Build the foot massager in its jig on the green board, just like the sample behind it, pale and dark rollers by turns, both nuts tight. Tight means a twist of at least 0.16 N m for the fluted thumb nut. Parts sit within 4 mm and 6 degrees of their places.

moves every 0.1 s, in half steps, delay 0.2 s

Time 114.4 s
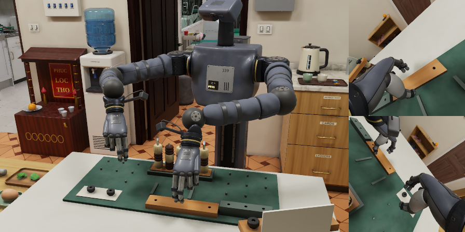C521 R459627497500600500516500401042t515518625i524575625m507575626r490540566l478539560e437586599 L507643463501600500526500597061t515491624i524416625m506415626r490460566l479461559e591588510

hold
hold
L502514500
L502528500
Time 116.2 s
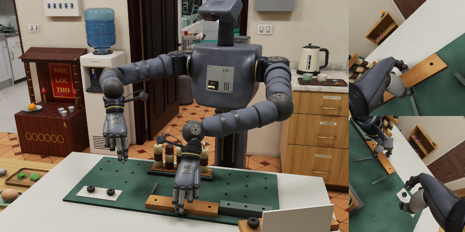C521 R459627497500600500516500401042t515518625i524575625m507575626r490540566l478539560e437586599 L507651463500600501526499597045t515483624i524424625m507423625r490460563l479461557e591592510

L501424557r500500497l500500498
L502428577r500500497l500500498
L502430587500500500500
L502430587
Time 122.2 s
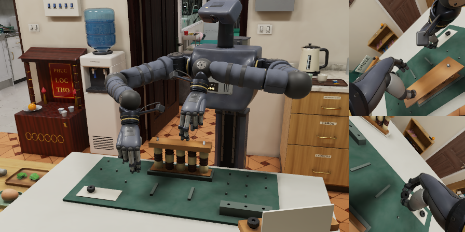C521 R475631492499600499507499400017t515529624i524562625m506561625r490542557l478542551e442589590 L518611503500600501542499591065t515493624i523414625m506414625r490458563l478460557e608573508

R589438530502486498500 L568484418498530500500r500501501e591508509
R591440529502486500500 L568490420500528500500r500501501l501500501e582506513
R591442531500486500500 L561500427500524500500e568512514
R591444531500484500500 L550512442498520500500r500501501e553520512
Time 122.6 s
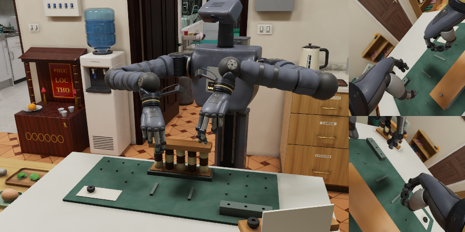C521 R494618499500600500517500401017t515529624i524562625m507561625r489542556l478542551e444583588 L533607485500600500561500579065t515493624i523414625m506414625r490459565l478460559e627575510

R591450531502484500500 L530522464498516500500l500501501e536516509
R594456533502486498500 L515524481500510500500
R590472532500488498500e529472472 L505516493500504500500
R581488527500488500500e528480474 L502506500
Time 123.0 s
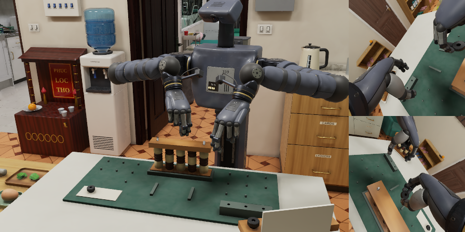C521 R515607506500600500528500404017t515529624i524562625m507561625r489542556l478542551e449577582 L541611476500600500570500571065t515493624i523414625m506414625r490460566l478461560e635578511

R557506520500490500500
R533518512
R513520504502498500500 L498500500
R502514502
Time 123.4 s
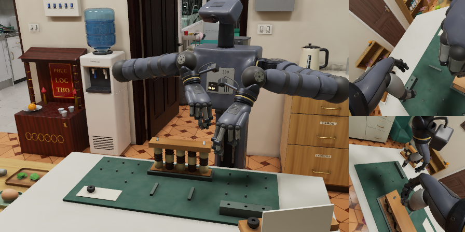C521 R527608510500600500534500406017t515529624i524562625m507561625r489542556l478542551e453575578 L541612476500600500570500571065t515493624i523414625m506414625r490460566l478461560e636579512

R500508500
hold
hold
hold
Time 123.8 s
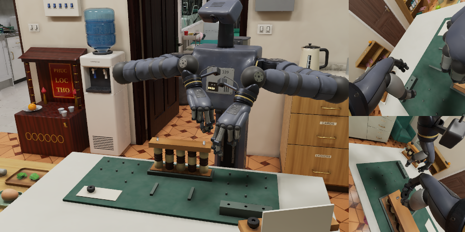C521 R528610511500600500535500406017t515529624i524562625m507561625r489542556l478542551e453576578 L541612476500600500570500571065t515493624i523414625m506414625r490460566l478461560e636579512

R498512500
R498524498
R498534498
R500534498
R500526500
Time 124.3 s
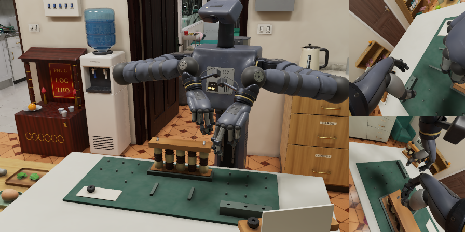C521 R528613510500600500535500406017t515529624i524562625m507561625r489542556l478542551e453579578 L541612476500600500570500571065t515493624i523414625m506414625r490460566l478461560e636579512

R500514500
R500510500
R500510500
R500510502
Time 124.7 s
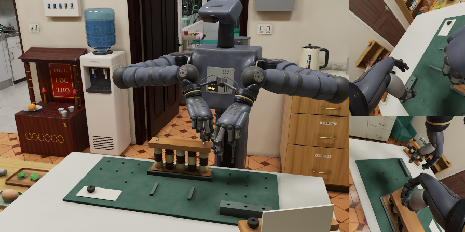C521 R528618510500600500535500406017t515529624i524562625m507561625r489542556l478542551e453581578 L541612476500600500570500571065t515493624i523414625m506414625r490460566l478461560e636579512

R500508500
R500504500
hold
R500500500
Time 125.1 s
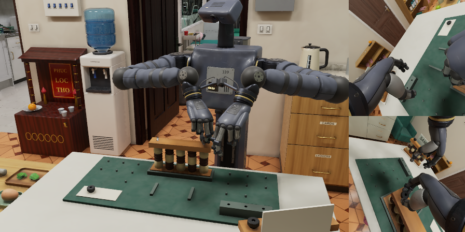C521 R528620510500600500535500406017t515529624i524562625m507561625r489542556l478542551e453582578 L541612476500600500570500571065t515493624i523414625m506414625r490460566l478461560e636579512

hold
Rt504529489
hold
R500502500
R500504500498508498500
R500504502500544500500e516506487 Le500502500
R500504502502586500500
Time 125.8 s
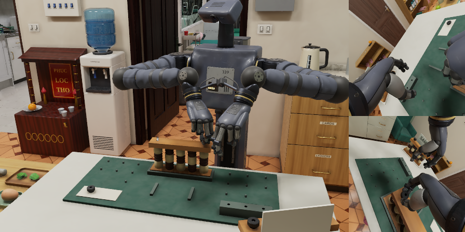C521 R528621510500600500534500406017t515529624i524562625m507561625r489542556l478542551e453583578 L541612476500600500570500571065t515493624i523414625m506414625r490460566l478461560e636579512

R500502500500606500500
R500502500500602500500t503522493i498488496m499490496
R500504500500566502500t501508498i499496499m500497499
Rt500499500i500501500m500501500
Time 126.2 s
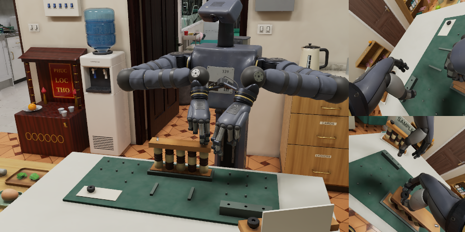C521 R528621510501600500474500404017t515529624i524562625m507561625r489542556l478542551e463582570 L541612476500600500570500571065t515493624i523414625m506414625r490460566l478461560e635579512

R500502500t501498500i500503500m500502500e505492495
R500496500t501501500i500501500m500501500
R500476500500500500500t501500500i500502500m500501500
R494456501500498500500t500495500i500506500m500507500r500499501l500499501
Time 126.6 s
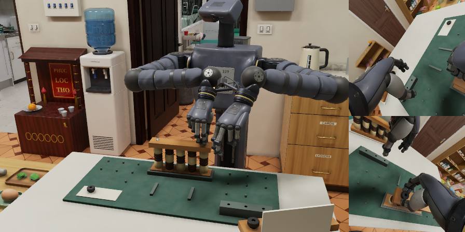C521 R527621510500600500455500411022t515527625i524564625m507563626r489542556l478542551e466581568 L541612476500600500570500571065t515493624i523414625m506414625r490460566l478461560e635579511

R464448505500492500500t500489499i500511500m500512500r501497503
R432450507500484500500t500492500r500498506l500498503
R406462508500480500500r500499505l501498506
R394476510500480500500l501499504e422494570 L495500505t500495500i500504500m500504500
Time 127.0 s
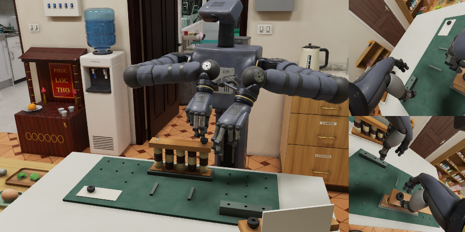C521 R523612511500600500459500409037t515520624i524572625m507572626r490540558l478541552e460577573 L541612476500600500570500571065t515493624i523414625m506414625r490460566l478461560e635579511

R392484508500480500500r500500502l500500503 L492500522500496500500t500488500i500512500m500512500
R392488508500480500500t500501500m499500500r500500502l500500502 L484496544500490500500t500488500i500512500m500512500
R392494510500480500500r500500502 L475492570500482500500t500497500i500501500m500501500e478482494
R392500510500480500500r500500502 L466494590500478500500t500488498i500505499m500504498r500500498l501499498
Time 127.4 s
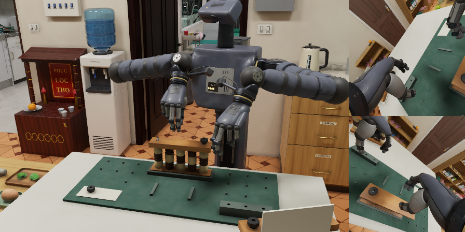C521 R500607512500600500474500404042t515518625i524575625m507575626r490540563l478540557e443577588 L540612479500600500568500573050t515486624i523421625m506421625r490460566l478461560e634579511

R404510510500482500500r500500502l501500501 L462496599500476498500t500497500i500503500m500503500r499500500l501500500
R424520506500486500500 L462498599500476498500t500501500i500501500m500502500r500500501
R452524503500490500500 L469506583500478500500t500493499i500505500m500505500r500500499l500500499
R476524501500492500500 L477516563502482500500t500501500i501500500m501500500r500499500l500499500
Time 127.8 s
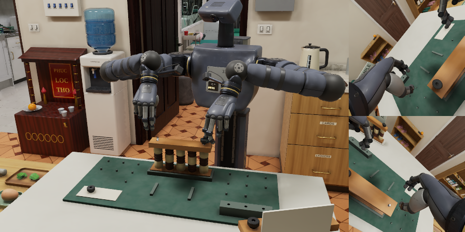C521 R478608514500600500487500401042t515519625i524575625m506575626r490540565l479540559e434581602 L532610498500600499556501583037t515478624i523427625m506426625r490460565l479461559e624575509

R494516499l500499500 L489520539502488500500t500492499i500504499m500504499r500500499l500500499
L495518517502494500500t500504501i500499500m500499501r500500501l500500501
L499512506
hold
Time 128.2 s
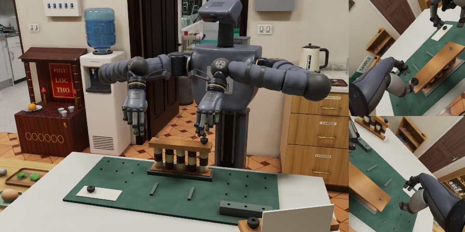C521 R473612514500600500492500400042t515519625i524575625m506575626r490540566l479539559e433583605 L528614510500600500545500589032t515475624i524429625m506428624r490460565l479461559e616576508

hold
hold
R482506489
R461514477
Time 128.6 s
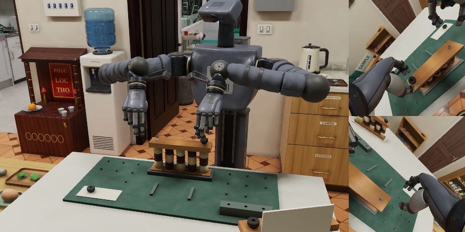C521 R473612514500600500492500400042t515519625i524575625m506575626r490540566l479539559e433583605 L528615511500600500545500589037t515479624i524428625m506427626r490460566l479461559e616576508

R443530468
R433542460
R427552457e503516495
R426558455 Le500490502
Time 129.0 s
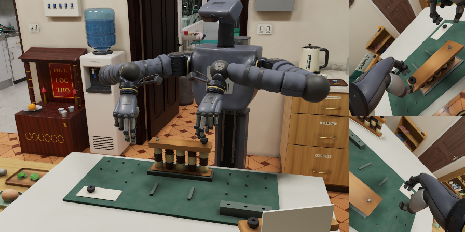C521 R462618508500600500492500400042t515519625i524575625m506575626r490540566l479539559e434586604 L528615511500600500545500589037t515479624i524428625m506427626r490460566l479461560e616576508

R426560455
R427562457 L500498500
R425562457
R429562457
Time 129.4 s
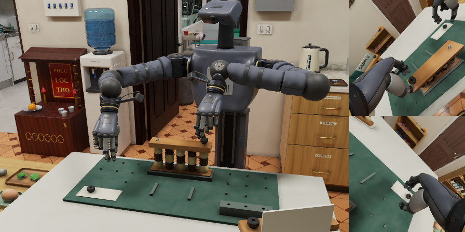C521 R446631498501600501492501400042t515519625i524575625m506575626r490540566l479539559e436591600 L528614511500600500545500589037t515479624i524428625m506427626r490460566l479461560e616575508

R440554463e526518467
R456546474e521508472
R475532484e515510483
R489524494e507510495
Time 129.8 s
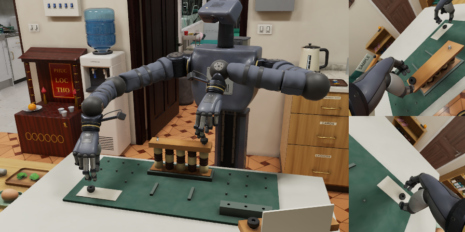C521 R433643490501600500492500400042t515519625i524575625m506575626r490540566l479539559e441595593 L528614510500600500545500589037t515479624i524428625m506427626r490460566l479461560e616574508

Re502504498
R498502498
hold
hold
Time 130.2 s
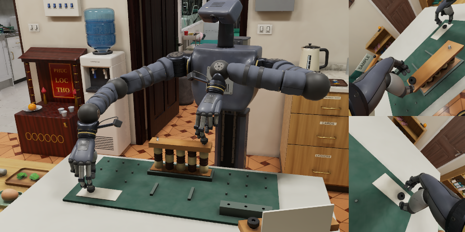C521 R432646489500600500492500400042t515519625i524575625m506575626r490540566l479539559e442596592 L528614511500600500545500589037t515479624i524428625m506427626r490460566l479461560e616575508

R500510500
R500522500 L500500500
R500528500
R500526498t500505500i500495500m500495500
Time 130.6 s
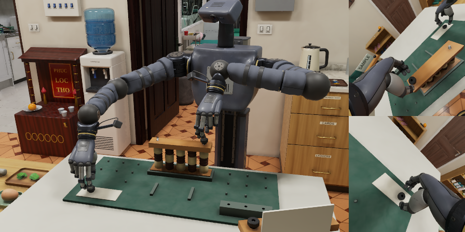C521 R432648489500600500492500400042t515519625i524575625m506575626r490540566l479539559e443597592 L528614511500600500545500589037t515479624i524428625m506427626r490460566l479461560e616575508

R500520498m500494500
R500512500t500505500i500495500m500494500
R500504500t500505500i500494500m500494500
Rt500505500i500495500m500494500
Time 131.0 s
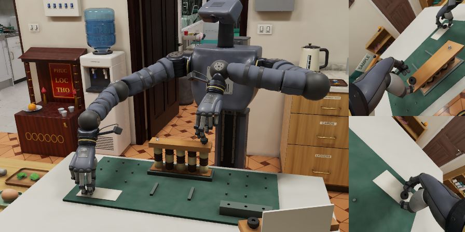C521 R432653489500600500492500400032t515523625i524571625m506570626r490540566l479539559e444600591 L528614510500600500545500589037t515479624i524428625m506427626r490460566l479461560e616575508

Rt500505500i500494500m500494500
Rt500505500i500494500m500494500
Rt500505500i500494500m500494500
R500498500t500503499i499498499m500498499
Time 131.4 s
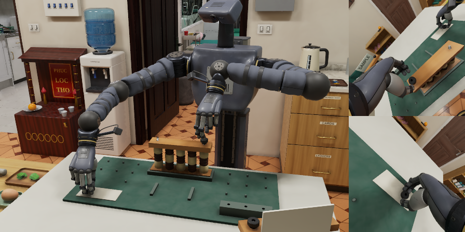C521 R431653489500600500492500400021t515528625i524564626m506563626r490540566l479539559e444600591 L528614510500600500545500589037t515479624i524428625m506427626r490460566l479461560e616575508

R500488502t501509497i499497498m500497497r500501499l500501499
R504474501500496500500t501515496i499495498m500495497r500500497l501500497
R514464508500484500500t501516495i499493498m500494497l501501497
R525462514500474500500m500493498r500500497
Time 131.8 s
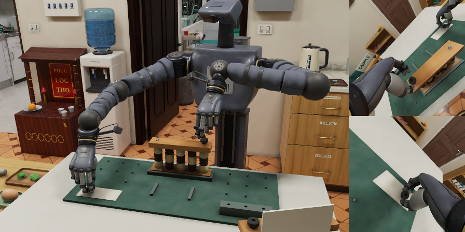C521 R432650489500600500493500400019t515529624i524564625m506562625r490540565l479539558e443599592 L528614510500600500545500589037t515479624i524428625m506427626r490460566l479461560e616575508

R534462520500468500500t501514496i499492498r500500497l501501498
R539462525500466500500l500500498
R544462526500464500500r500500497l500500498
R543462524500462500500
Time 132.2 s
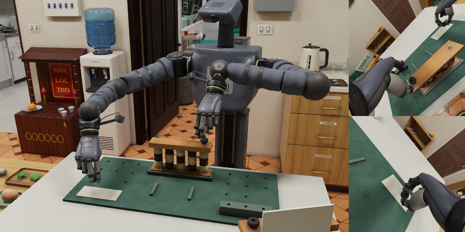C521 R439642493500600500515500401018t515530624i524564626m506562626r490540561l479540555e440597595 L528614510500600500545500589037t515479624i524428625m506427626r490460566l479461560e616575508

R543462524502462498500r500501497l500501498
R541460525502464498500
R541460525500464500500e494484503
R541458525500464500500m500493497r500501498l500501498e496482501
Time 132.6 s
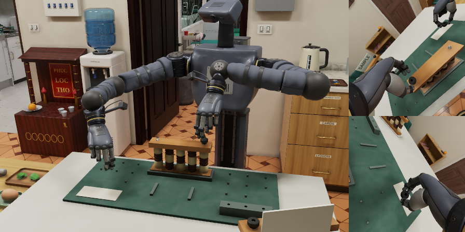C521 R448634498500600500542500409018t515530624i524564626m506562626r490541558l478541553e439595597 L528614510500600500545500589037t515479624i524428625m506427626r490460566l479461560e616575508

R541460525502464500500e499482496
R543460522502464498500
R543460522500462498500r500502499
R541460525500462500500
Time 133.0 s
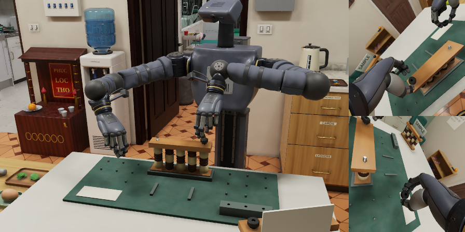C521 R457625503500600500565500424018t515530624i525564626m507562626r490541556l478542551e438591597 L528614511500600500545500589037t515479624i524428625m506427626r490460566l479461560e616575508

R541460525502464500500
R543460524502464500500
R543462524500464500500
R543464524500464500500
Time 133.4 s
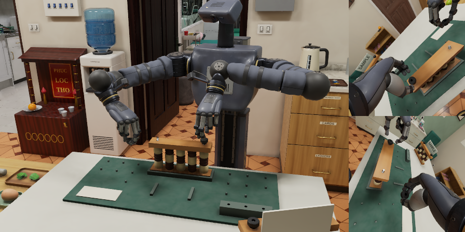C521 R466616509500600500584500445018t515530624i525564626m507562626r490543556l478542551e439589595 L528614511500600500545500589037t515479624i524428625m506427626r490460566l479461560e616575508

R546466526502464500500
R546468528502464500500
R548472528500464500500
R550478527500464500500
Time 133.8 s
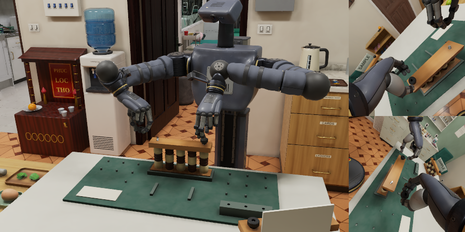C521 R476609514500600500595500470018t515530624i525564626m507562626r490543556l478542551e441587591 L528614510500600500545500589037t515479624i524428625m506427626r490460566l479461560e616575508

R546490526502466500500e510494488
R541502523502470500500
R527512515500478500500t502514496
R514520508500486500500
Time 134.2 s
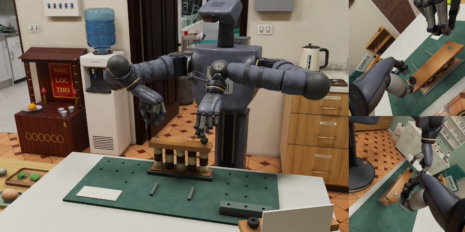C521 R486606520500600500600500495018t515530624i525564626m507562626r490543556l478542551e443586588 L528614510500600500545500589037t515479624i524428625m506427626r490460566l479461560e616574508

R503518504
R500512502502498498500
R500506500
R500502500500500500500
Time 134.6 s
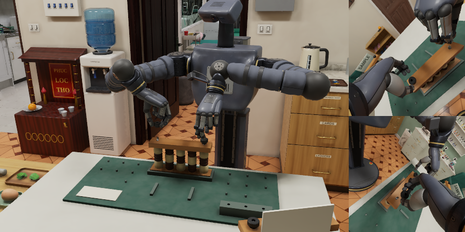C521 R487610521500600500600500501018t516530624i525564626m507562625r490543556l478542551e444588588 L528614510500600500545500589037t515479624i524428625m506427626r490460566l479461560e616574508

hold
hold
R500512500
R502526498
R501534496
